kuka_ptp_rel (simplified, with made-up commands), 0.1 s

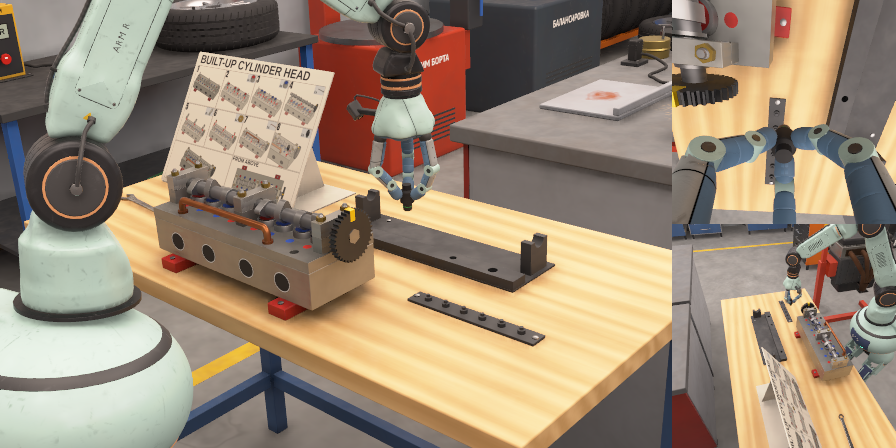R joints 39 16 105 7 51 -5, 352 -289 177, 1 -1 -100, 79 -62 1, 15, tips 0 -15 146, 13 8 146, -14 8 146. Torso joints 244. Base. Camera -793 -885 655, 78 50 -38, 51 -86 -6

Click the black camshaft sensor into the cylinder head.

PTP_REL {A1 -0.49, A2 -4.02, A3 3.63, A4 -0.12, A5 0.35, A6 0.60}
GRIP(13.7)
